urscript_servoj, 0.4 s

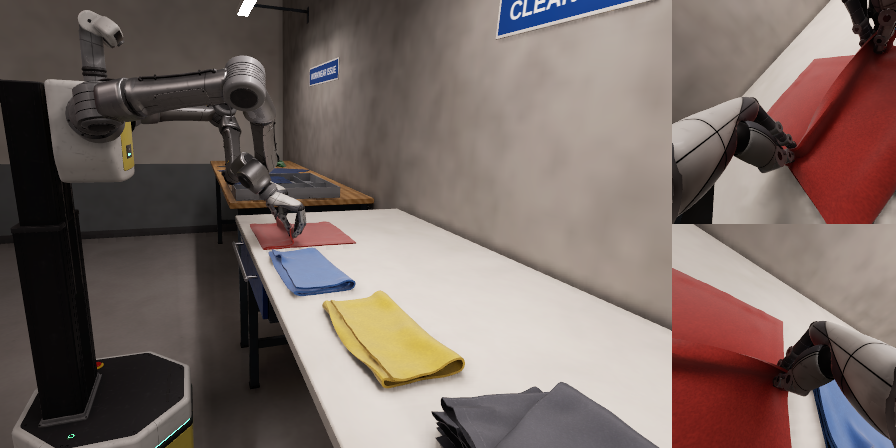R joints 96 45 -117 107 -139 63 -55, 625 -182 866, 13 0 -99, 94 -31 12, 0, tips 17 40 135, 24 53 135, 6 54 136, -11 52 131. L joints 86 44 -118 114 14 -52 112, 625 60 867, 13 0 -99, -93 34 -12, 0, tips 17 -41 135, 27 -55 136, 5 -53 136, -11 -51 131. Torso joints 733. Base. Camera 309 -1453 1227, 33 91 -24, 94 -33 3
servoj([1.6734, 0.7940, -2.0355, 1.8710, -2.4305, 1.0913, -0.9606]) # right
rq_move(255) # right
set_thumb([0.017, 0.040, 0.135]) # right
set_index([0.024, 0.053, 0.135]) # right
set_middle([0.006, 0.054, 0.136]) # right
set_ring([-0.011, 0.052, 0.131]) # right
servoj([1.5088, 0.7740, -2.0661, 1.9918, 0.2409, -0.8998, 1.9466]) # left
rq_move(255) # left
set_thumb([0.017, -0.041, 0.135]) # left
set_index([0.027, -0.055, 0.136]) # left
set_middle([0.005, -0.053, 0.136]) # left
set_ring([-0.011, -0.051, 0.131]) # left
set_torso([0.733])
set_base([0.000, 0.000, 0.0000])

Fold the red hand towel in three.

servoj([1.6353, 0.7670, -2.0298, 1.8047, -2.4896, 1.0810, -0.9445]) # right
set_thumb([0.021, 0.074, 0.120]) # right
set_index([0.020, 0.036, 0.128]) # right
set_middle([0.006, 0.045, 0.131]) # right
servoj([1.4648, 0.7500, -2.0562, 1.9021, 0.1785, -0.8759, 1.9549]) # left
set_thumb([0.021, -0.071, 0.120]) # left
set_index([0.021, -0.037, 0.128]) # left
set_middle([0.006, -0.043, 0.130]) # left
set_ring([-0.011, -0.052, 0.131]) # left
set_torso([0.732])
